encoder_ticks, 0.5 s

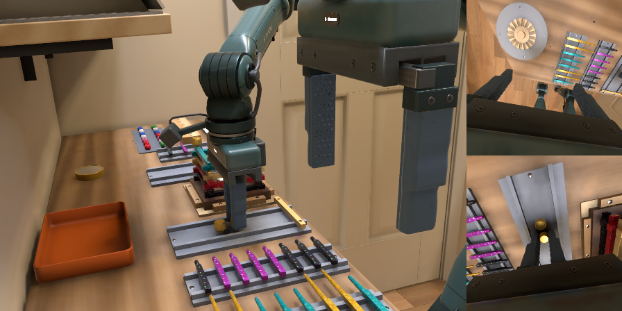R joints 94 21 -119 75 -78 65 50, 535 -123 20, 0 0 -100, 2 -100 0, 17. L joints 111 36 -110 82 -72 86 -138, 532 207 201, 0 0 -100, 0 -100 0, 110. Torso joints 367. Base. Camera 695 470 322, -25 -91 -32, -96 28 -6
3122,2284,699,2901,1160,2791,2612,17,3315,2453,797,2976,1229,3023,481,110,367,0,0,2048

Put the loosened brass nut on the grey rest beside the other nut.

3122,2284,698,2902,1159,2790,2616,32,3314,2453,797,2976,1229,3023,481,110,367,0,0,2048
